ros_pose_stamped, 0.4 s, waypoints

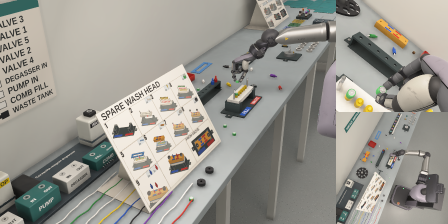R 496 -314 118, 4 26 -96, 100 0 4, 2, tips 13 28 105, 14 49 105, 6 37 58, -8 34 52. Base. Camera -21 1034 711, 48 -75 -45, -86 -51 -5
pose: {position: {x: 0.4961, y: -0.3143, z: 0.1184}, orientation: {x: -0.700, y: -0.701, z: -0.106, w: 0.080}}
gripper: {position: 0.0024}
thumb: {thumb_x: 0.0130, thumb_y: 0.0278, thumb_z: 0.1045}
index: {index_x: 0.0137, index_y: 0.0487, index_z: 0.1054}
middle: {middle_x: 0.0055, middle_y: 0.0368, middle_z: 0.0579}
ring: {ring_x: -0.0080, ring_y: 0.0340, ring_z: 0.0515}
base: {forward: 0.0000, left: 0.0000, turn_left: 0.000}

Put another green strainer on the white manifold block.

pose: {position: {x: 0.4972, y: -0.3150, z: 0.1176}, orientation: {x: -0.702, y: -0.700, z: -0.105, w: 0.080}}
gripper: {position: 0.0000}
thumb: {thumb_x: 0.0137, thumb_y: 0.0326, thumb_z: 0.1034}
index: {index_x: 0.0135, index_y: 0.0457, index_z: 0.1050}
ring: {ring_x: -0.0081, ring_y: 0.0344, ring_z: 0.0518}
base: {forward: -0.0114, left: 0.0194, turn_left: 0.001}
